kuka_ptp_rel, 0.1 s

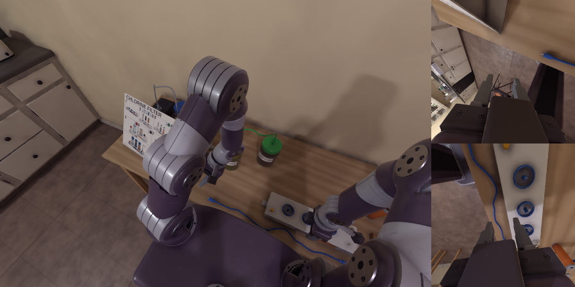R joints 8 9 44 127 -93 6 -3, 264 -240 116, -1 -10 -99, 100 -3 -1, 44. L joints -15 25 15 131 -30 44 45, 237 221 186, -38 45 -80, -7 -88 -47, 44. Torso joints 802. Base. Camera 8 30 828, 53 25 -81, 42 -91 0

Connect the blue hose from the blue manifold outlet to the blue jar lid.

R: PTP_REL {A1 0.98, A2 0.11, A3 1.16, A4 -1.09, A5 -0.79, A6 1.37, A7 -0.33}
L: PTP_REL {A1 -1.91, A2 1.95, A3 0.62, A4 -1.06, A5 -0.79, A6 -0.37, A7 -0.98}
